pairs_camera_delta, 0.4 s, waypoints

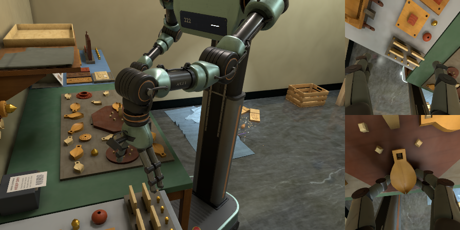R -182 -21 1461, -6 88 47, -25 -47 85, 46, tips 0 -31 145, 12 32 146, -12 31 147. L -92 144 699, -5 88 47, -72 -35 59, 126, tips 0 75 145, 12 -74 147, -12 -74 147. Base. Camera 720, 5 -88 -47

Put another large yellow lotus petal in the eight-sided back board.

R: position x=-1 y=+2 z=+2 rotation rx=+0.1 ry=-0.1 rz=-0.3 grip=-15 thumb thumb_x=+0 thumb_y=+12 thumb_z=-2 index index_x=+0 index_y=-11 index_z=-2 middle middle_x=+0 middle_y=-10 middle_z=-2 | L: position x=-1 y=+0 z=+0 | base forward=+0 left=+0 turn_left=+0.0
